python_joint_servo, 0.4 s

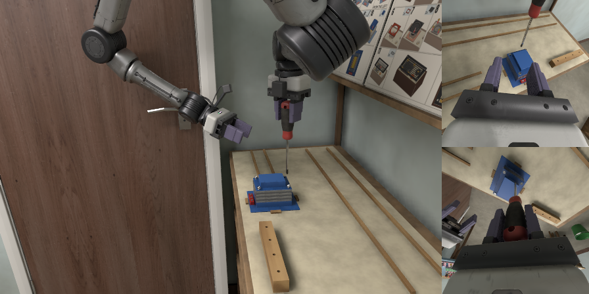R joints 40 1 -86 86 40 -88 48, 342 108 258, 0 0 -100, 57 -82 0, 33. L joints -35 25 -14 97 -43 19 48, 242 215 186, 75 -55 -36, -59 -81 0, 45. Torso joints 692. Base. Camera 70 -701 489, 11 93 -34, 99 -14 -5
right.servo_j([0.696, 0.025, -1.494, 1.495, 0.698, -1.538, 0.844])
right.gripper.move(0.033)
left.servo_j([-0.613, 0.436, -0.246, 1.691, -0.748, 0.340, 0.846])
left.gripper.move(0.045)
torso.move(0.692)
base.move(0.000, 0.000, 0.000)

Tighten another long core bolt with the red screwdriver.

right.servo_j([0.850, 0.080, -1.687, 1.560, 0.849, -1.420, 0.089])
right.gripper.move(0.000)
left.servo_j([-0.614, 0.437, -0.246, 1.693, -0.748, 0.338, 0.847])
